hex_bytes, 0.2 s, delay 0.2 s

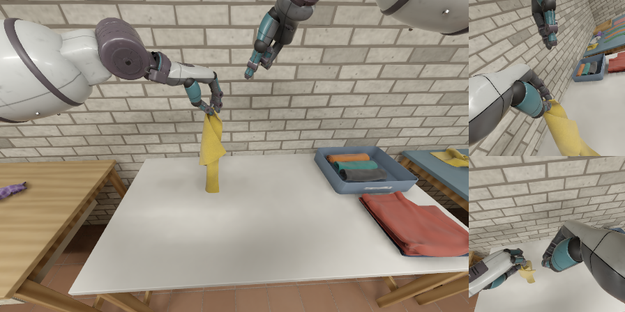R 44 92 476, -53 85 0, 36 22 91, 0, tips 21 50 154, 25 66 155, 9 54 87. L -70 206 499, 24 94 24, -67 34 -66, 0, tips 21 -54 150, 30 -70 154, 6 -68 152. Base. Head 0 38. Camera 1504, 0 62 79, 100 0 0

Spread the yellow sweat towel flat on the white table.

800800800800800800FEF80180E7FE800800800800800800800800800800800800FFF800800800800800800800800800800800800800800
